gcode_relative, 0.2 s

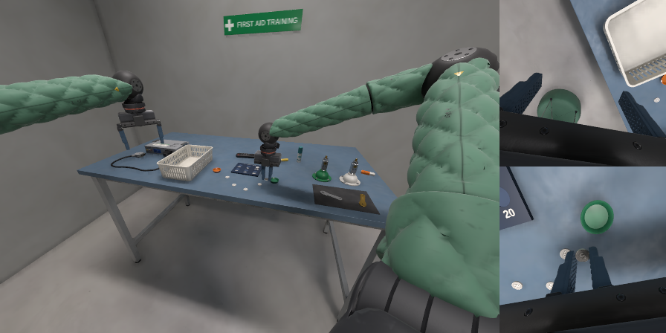R 628 -512 42, 0 0 -100, -82 -57 0, 19. L 893 -91 219, 0 0 -100, 0 -100 0, 110. Camera 135 -59 442, 72 -52 -46, -58 -81 0

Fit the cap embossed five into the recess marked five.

T1 G91 G1 X42.5 Y-8.6 Z2.4 A0.0 B0.0 C0.0 S15.3
T2 G91 G1 X0.8 Y-1.0 Z-0.9
